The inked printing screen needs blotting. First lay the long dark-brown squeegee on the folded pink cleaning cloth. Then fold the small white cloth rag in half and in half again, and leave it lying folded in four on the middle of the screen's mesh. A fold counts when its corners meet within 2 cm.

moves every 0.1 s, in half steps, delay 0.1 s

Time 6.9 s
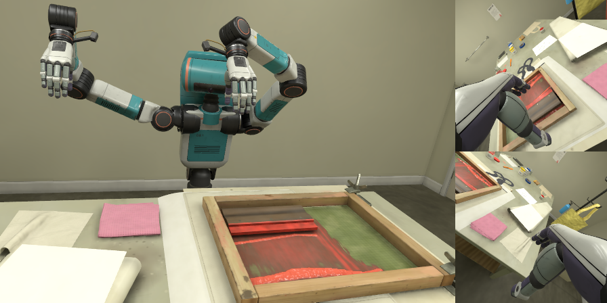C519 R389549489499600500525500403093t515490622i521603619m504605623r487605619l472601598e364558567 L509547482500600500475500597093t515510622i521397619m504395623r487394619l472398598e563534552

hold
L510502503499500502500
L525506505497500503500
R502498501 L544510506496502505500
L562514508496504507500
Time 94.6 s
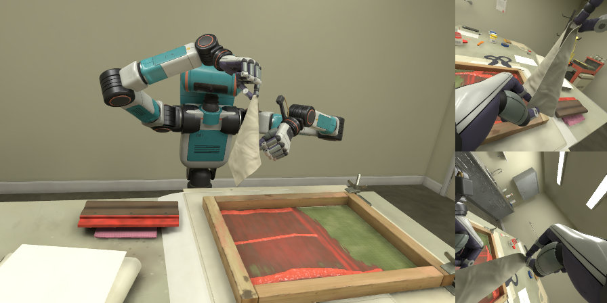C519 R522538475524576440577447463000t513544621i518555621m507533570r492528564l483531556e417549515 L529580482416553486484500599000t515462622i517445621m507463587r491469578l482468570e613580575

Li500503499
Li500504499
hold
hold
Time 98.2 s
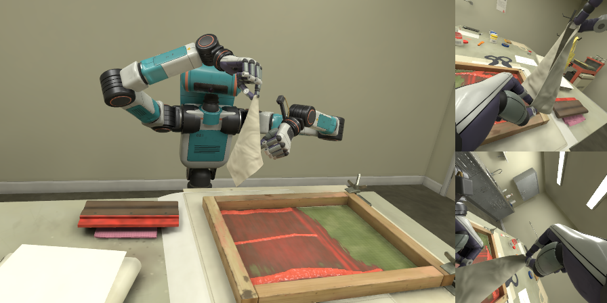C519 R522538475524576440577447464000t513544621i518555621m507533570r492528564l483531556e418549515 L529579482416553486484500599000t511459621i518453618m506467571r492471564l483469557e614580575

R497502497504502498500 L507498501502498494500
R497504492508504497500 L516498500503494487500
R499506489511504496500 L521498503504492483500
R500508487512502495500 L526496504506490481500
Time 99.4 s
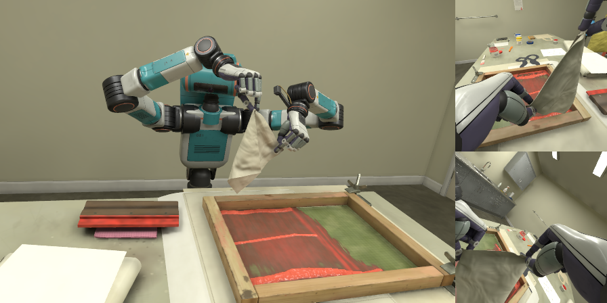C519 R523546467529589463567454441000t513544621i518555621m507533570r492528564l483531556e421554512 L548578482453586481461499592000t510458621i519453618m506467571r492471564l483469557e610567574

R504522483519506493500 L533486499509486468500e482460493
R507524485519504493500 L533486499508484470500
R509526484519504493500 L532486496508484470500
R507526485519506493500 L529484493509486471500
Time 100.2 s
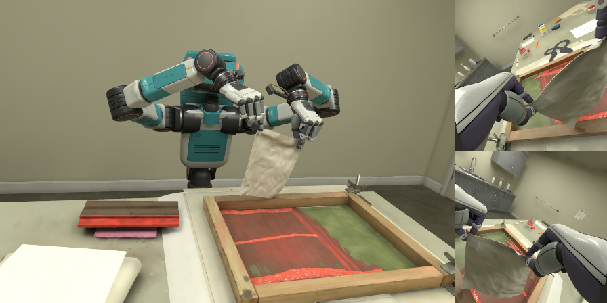C519 R527558461536592487557467425000t513544621i518555621m507533570r492528564l483531556e426561508 L563572480499599488444510582000t510457621i519453618m506467571r492471564l483469557e600553567

R512524489516504493500e510508495 L519484493506486474500e470472485
R512522492515504495500 L516486493507488477500e470472485
R511522493514504496500 L516484493505490478500
R510520495512504495500 L514490493505490478500
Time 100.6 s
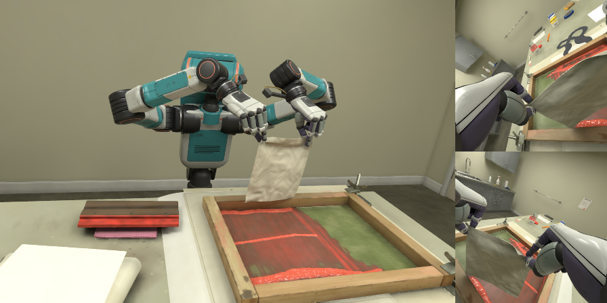C519 R529563459540592497553474419000t513544621i518555621m507533570r492528564l483531556e428563507 L568569478518598494439516577000t510457621i519453618m506467571r492471564l483469557e594547564

R510518495512504495500 L510490495506492481500
R508514497510504498500 L508490494505492485500t512460473
R507508498504502498500 L508494497502494491500
R504502501501500498500
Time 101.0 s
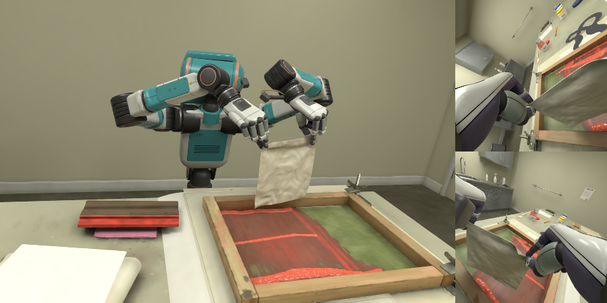C519 R531567458542591502551479417000t513544621i518555621m507533570r492528564l483531556e429564506 L570567477529596498436520574000t509457621i519453618m506467571r492471564l483469557e589545561

hold
hold
hold
R497498500
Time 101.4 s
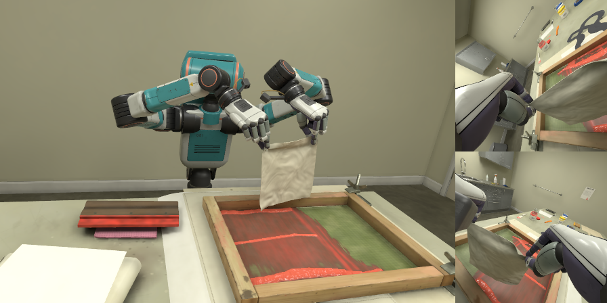C519 R532567458542591503551479417000t513544621i518555621m507533570r492528564l483531556e430565506 L570567477529596498436521574000t509457621i519453618m506467571r492471564l483469557e589545561

hold
R497498500 L497498503
hold
hold
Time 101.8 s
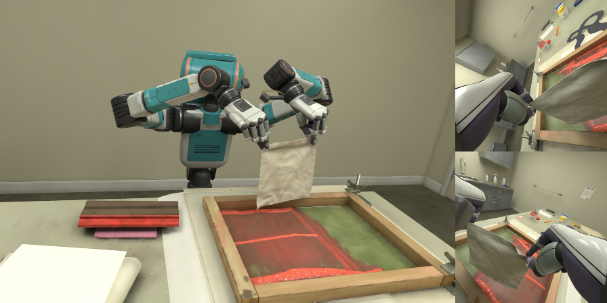C519 R531567458542591503551479417000t513544621i518555621m507533570r492528564l483531556e429565506 L570567478529596498437521574000t509457621i519453618m506467571r492471564l483469557e589545561

hold
hold
hold
hold
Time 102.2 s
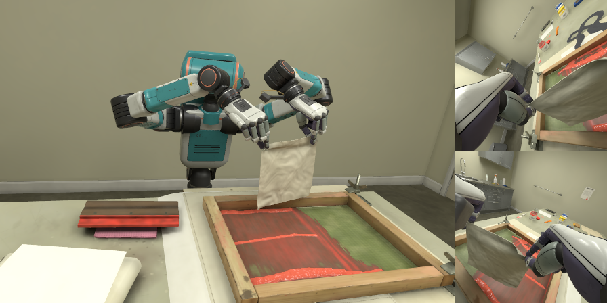C519 R531567458542591503551479417000t513544621i518555621m507533570r492528564l483531556e429565506 L570567478529596498437521574000t509457621i519453618m506467571r492471564l483469557e589545561

hold
R503512497 L503514497
R505528491 L505530491
R509544484 L507544485
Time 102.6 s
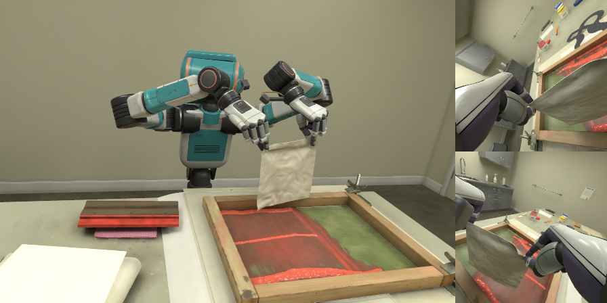C519 R532570457542591503551479417000t513544621i518555621m507533570r492528564l483531556e429566505 L570570477529596498437521574000t509457621i519453618m506467571r492471564l483469557e590547561

R510546479 L508548481
R515540470 L515542470e500518487
R520530462496500499500 L521532460502500501500e493514484
R522528453496500499500 L522526453
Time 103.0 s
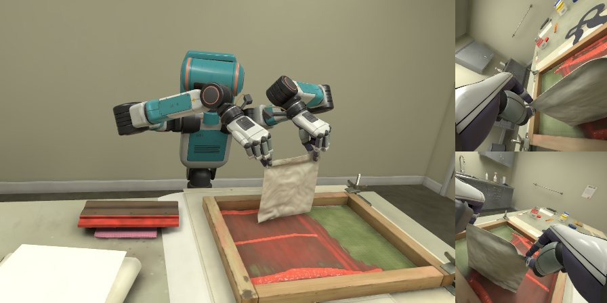C519 R535579451543590502551478417000t513544621i518555621m507533570r492528564l483531556e433571504 L574579470529596499436520574000t509457621i519453618m506467571r492471564l483469557e590551558

R522526450494500498500 L522524450502502501500
R522526453494500495500 L522526453
R519530456494502495500e528516495 L521530454500500503500
R519534459494502498500e528516498 L522534456503500503500
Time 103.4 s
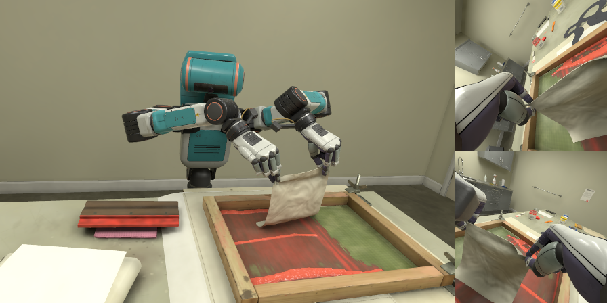C519 R540585440545589499550474418000t513544621i518555621m507533570r492528564l483531556e440576502 L579586459527596500436518575000t509457621i519453618m506467571r492471564l483469557e587555552

R521534460494500498500e530520499 L522534459
R523536461494500495500 L523536461502500501500
R520538462495500496500 L521538460
R520536462494500498500 L521536460502500501500
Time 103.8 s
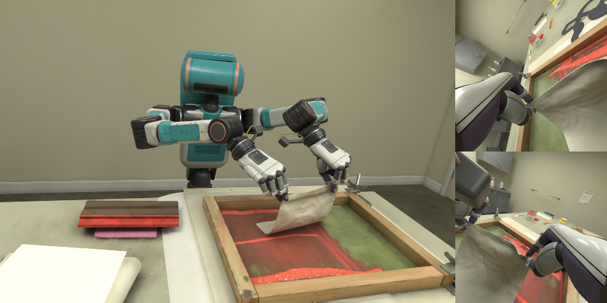C519 R545593431547588496550469419000t513544621i518555621m507533570r492528564l483531556e448580502 L584594450526597502436515575000t509456621i519453618m506467571r492471564l483469557e583561546

R518536463494500498500 L518534463
R515530470 L515530470
R510522479497502497500 L511522478499500502500
R506508490 L506508490
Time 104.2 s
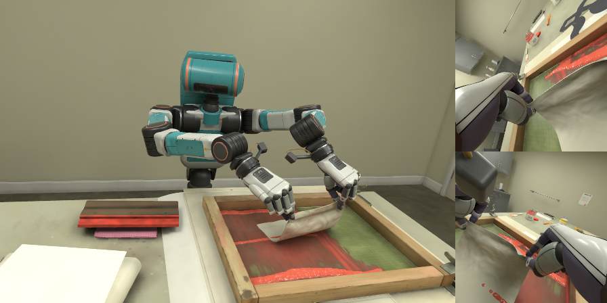C519 R548600424548587493549466420000t513544621i518555621m507533570r492528564l483531556e455585502 L587601443525597503436514576000t509456621i519453618m506467571r492471564l483469557e579566541

L501500498500500500500
L499498502
hold
hold
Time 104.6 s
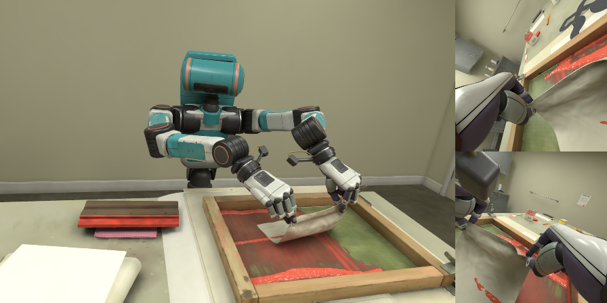C519 R548601423548587492549466420000t513544621i518555621m507533570r492528564l483531556e456585503 L587601443525597503436514576000t509456621i519453618m506467571r492471564l483469557e579566541

hold
L504498501
R507498501 L506498502e502494501
R507496504 L506496502e502494501
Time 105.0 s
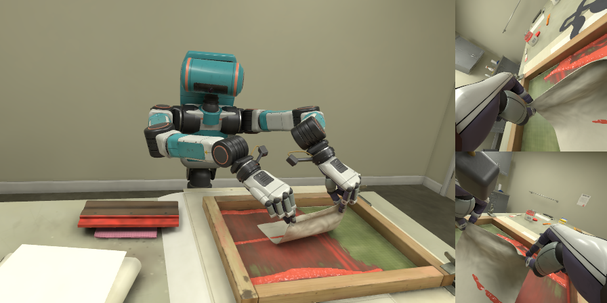C519 R549601423548587492549466420000t513544621i518555621m507533570r492528564l483531556e457585503 L588601443525597503436514576000t509456621i519453618m506467571r492471564l483469557e579566541

Le500498500
hold
hold
R497498500 L497498500
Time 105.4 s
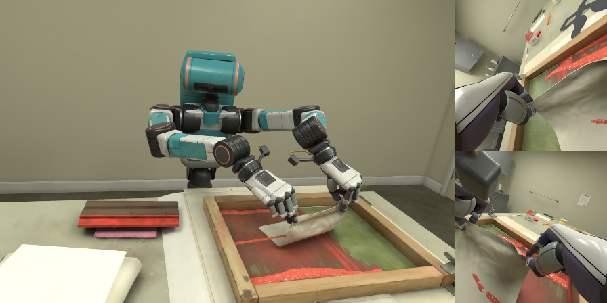C519 R549600423548587492549466420000t513544621i518555621m507533570r492528564l483531556e457584503 L588601443525597503436514576000t509456621i519453618m506467571r492471564l483469557e579566541

hold
hold
hold
R495504512505498504500 L494504513500498500500
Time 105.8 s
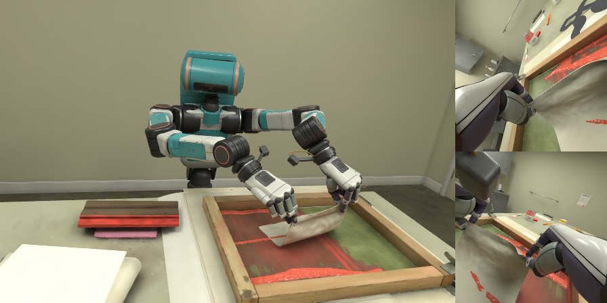C519 R549601423548587492549466420000t513544621i518555621m507533570r492528564l483531556e457584503 L588601443525597503436514576000t509456621i519453618m506467571r492471564l483469557e579566541

R490512521510498506500 L488512524502498501500
R485518527513498509500 L485518532502498501500
R484522531515496510500 L480520538502496501500
R483522533516496511500e490502497 L478520541503496503500e524494518
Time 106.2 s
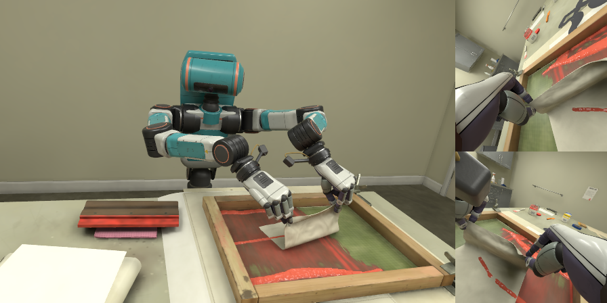C519 R546605429543590501552476418000t513544621i518555621m507533570r492528564l483531556e454585502 L585605450524597504434513574000t509456621i519453618m506467571r492471564l483469557e584566545

R483526533518496510500e481498497 L477524539503496503500e520494517
R480526533516498509500 L479526537503498503500
R478528531513498509500 L480528536505498504500
R484526531509498508500 L480526533505498504500
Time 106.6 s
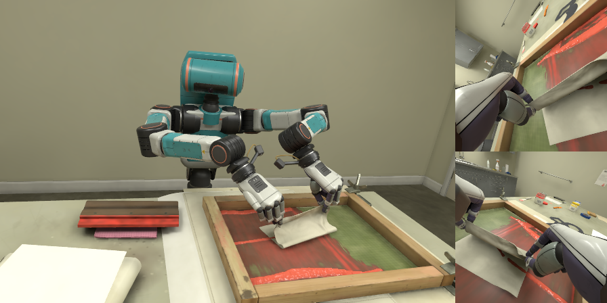C519 R542611436536592513555490417000t513544621i518555621m507533570r492528564l483531556e449585502 L580611457522597507433510573000t509456621i519453618m506467571r492471564l483469557e589566548

R485528530506500505500 L481530534506500505500
R486524525505500504500 L487526528
R490518521 L493518520503500503500
R495508512503498500500 L495510512
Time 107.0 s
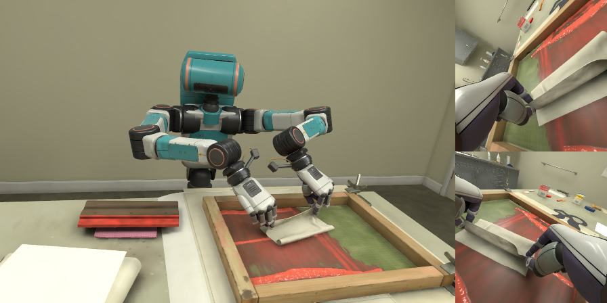C519 R539616442534593516555494417000t513544621i518555621m507533570r492528564l483531556e443588501 L577616463519598509432506573000t509456621i519453618m506467571r492471564l483469557e592568550

L499502504502498501500
hold
hold
L499498502
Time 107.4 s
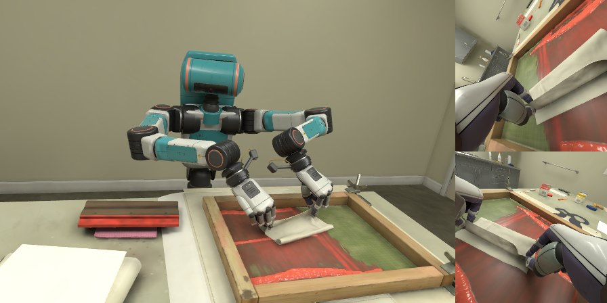C519 R539617442534593517556495417000t513544621i518555621m507533570r492528564l483531556e443588501 L577617464519598510432505573000t509456621i519453618m506467571r492471564l483469557e592568550

hold
L497500500
R503500500 L499500502
hold
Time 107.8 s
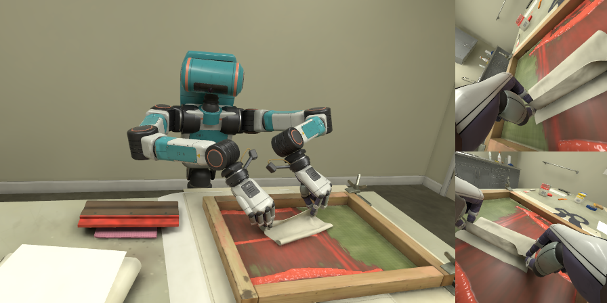C519 R539617442534593517556495417000t513544621i518555621m507533570r492528564l483531556e443588501 L576617464519598510432505573000t509456621i519453618m506467571r492471564l483469557e591568550

hold
hold
hold
R499498502
L497498500
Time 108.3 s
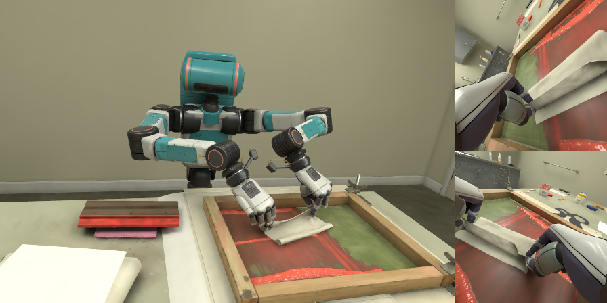C519 R539617442534593517556495417000t513544621i518555621m507533570r492528564l483531556e443588501 L576617464519598510432505573000t509456621i519453618m506467571r492471564l483469557e592568550

hold
hold
hold
R501484496497500500500 L503486497498500499500
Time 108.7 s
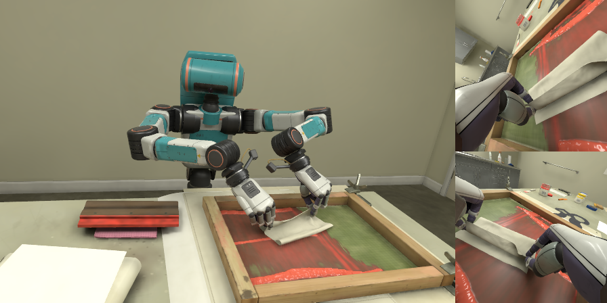C519 R539617442534593517556495417000t513544621i518555621m507533570r492528564l483531556e443588501 L576617464519598510432505573000t509456621i519453618m506467571r492471564l483469557e591568549

R505470491496500499500 L505472491497500497500
R510460488495498496500 L509460487495498496500
R513464482495498496500 L513462482497498495500
R515472473494498498500 L516472475497498495500e482486490
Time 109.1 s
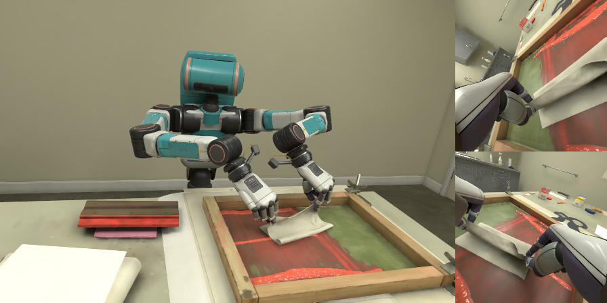C519 R541611440535592515557492418000t513544621i518555621m507533570r492528564l483531556e447585502 L578611462521597508431508572000t509456621i519453618m506467571r492471564l483469557e590566549

R523476470493498496500 L522478469495496496500e478488486
R527482465494498495500 L526482467495496496500
R524488468495498496500 L524486468495498496500
R516498485498498499500 L516498485497498497500
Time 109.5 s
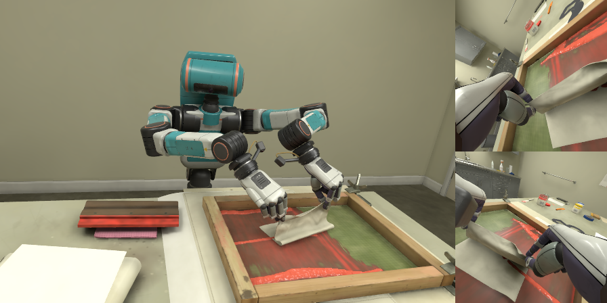C519 R546606432537592512558487420000t513544621i518555621m507533570r492528564l483531556e459584503 L583606454523597506430512570000t509456621i519453618m506467571r492471564l483469557e585565546

R504514501502498501500 L503514503502498501500
R495526515503498503500 L493528518505498504500
R488530524505500504500 L488530526505500504500
R482530530506500505500e454508495 L484528531503500505500i508534474
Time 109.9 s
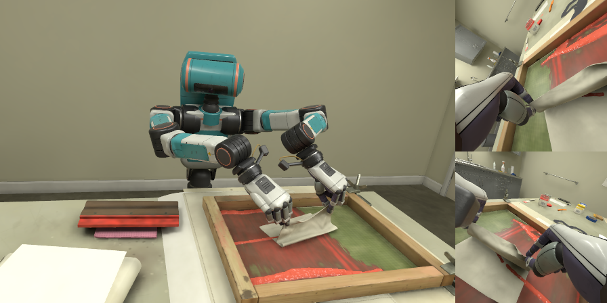C519 R546610433536592514559489420000t513544621i518555621m507533570r492528564l483531556e456586502 L583610455522597508429510570000t509456621i519453618m506467571r492471564l483469557e587567547

R481526531506500505500e457506495 L481526531505500507500
R482522527505500504500 L484524528505500504500
R485520521503500503500 L486520522503500503500
R491508513 L492508512
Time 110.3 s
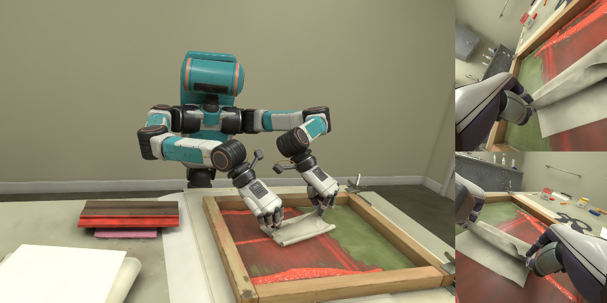C519 R542616439533593517559494420000t513544621i518555621m507533570r492528564l483531556e448588502 L579616461519598511429506570000t509456621i518453618m506467571r492471564l483469557e590568549

R498504506503500500500
R502500501 L502498501
R503498500
hold
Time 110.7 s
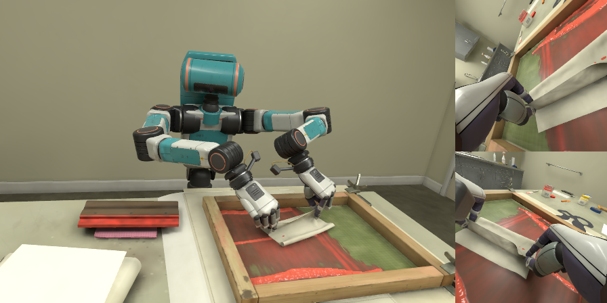C519 R542617440533592518559495419000t513544621i518555621m507533570r492528564l483531556e448588501 L579617462518598511429506570000t509456621i518453618m506467571r492471564l483469557e591568549

hold
hold
R496498502 L497500500
R492500501 L496500499
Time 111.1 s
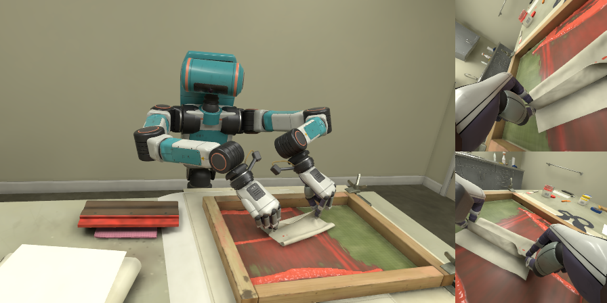C519 R542617440533593518559495420000t513544621i518555621m507533570r492528564l483531556e448588501 L579617462518598511429505570000t509456621i518453618m506467571r492471564l483469557e591568549

hold
hold
hold
hold
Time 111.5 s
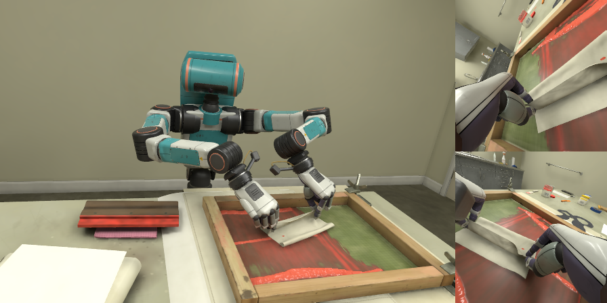C519 R541617440533593518559495420000t513544621i518555621m507533570r492528564l483531556e447589501 L578617462518598511429505570000t509456621i518453618m506467571r492471564l483469557e590568548

hold
hold
hold
hold
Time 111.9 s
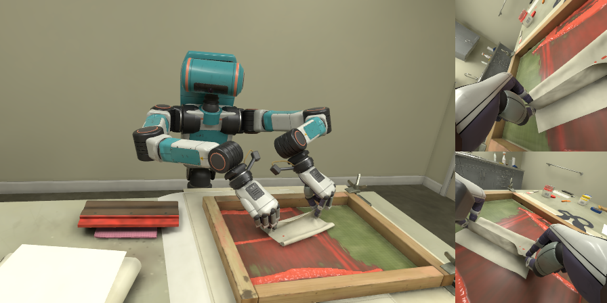C519 R541617441533593518559495420000t513544621i518555621m507533570r492528564l483531556e447589501 L579617463518598511429506570000t509456621i518453618m506467571r492471564l483469557e590568549

R497498500t504513494i502486495 Li508534474
Rt503506497i500492498m500500503r500501502l500500502 Lt510472483i505524485m500500502r499500502l501500503
R497498500t502493500i499503501m500501509r500501506l500500508 Lt507496497i499500500m500500508r499499506l501501507
Rt502485501i498512502m499502513r499502512l500501509 Lt506515501i497481504m500498513r499498512l499499509
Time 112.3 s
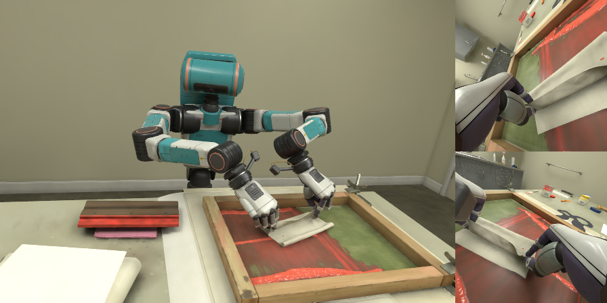C519 R541617440533593518559495419000t513542621i517555621m507533573r492529567l483531559e447588501 L578617462518598511429506570000t509457621i518453618m506467572r492471567l483469559e590568548

Rt502484501i497514502m499501508r499502510l499501511 Lt507517502i497477505m500499509l499498511
R502500501t500489501i498510501m499503508 L502498504t507516501i496475504r500498506l499498508
Rm500502505r500501503 Lt502507500i499491501m500498506r500499503l500499502
R502498501t500499500i500501500m500501503l500501502 L502498501t500501500i500499500m500499505l500500502
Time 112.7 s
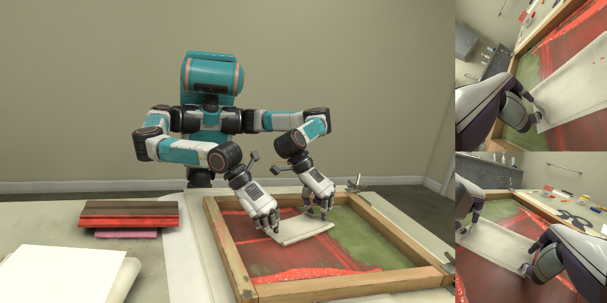C519 R541617440533593518559495419010t515527622i515568623m506536585r491531577l482532569e447589501 L579617462518598511429505570013t516475622i515429623m506465582r492469577l482468569e590568549

Rm500500502l500501502 Lt499498500i500503500m500499503
Rm500500501 Li500502500m500499502
Lm500499501
hold
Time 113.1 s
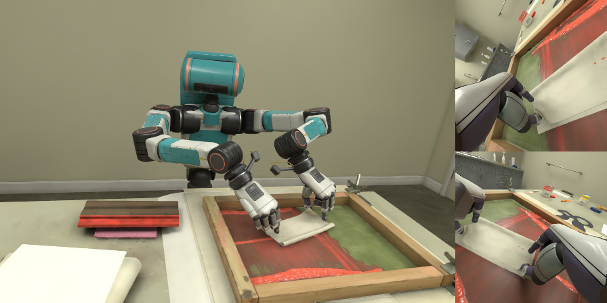C519 R541617440533593518559495419011t515527622i515569623m506536587r491531578l482533570e447589501 L579617462518598511429505570010t515473622i515431623m506464587r491469578l482468570e590568548

hold
L500498500
R502498501 L502498501
R499496507 L500496506
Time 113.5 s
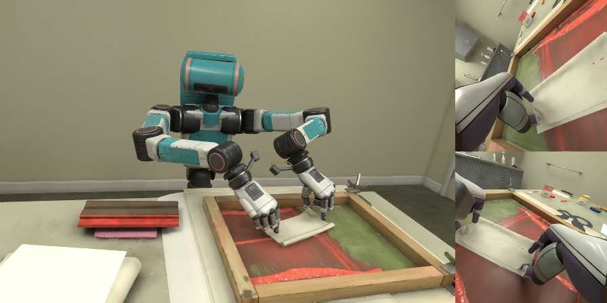C519 R541617440533593518559495420011t515527622i515569623m506536587r491531578l482533570e447588501 L578617462518598511429505570010t515473622i515432623m506464587r491469578l482468570e590568548

R494494510 L497494510
R489496516 L490496515
R485496524 L487496518
R484496525 L486494520
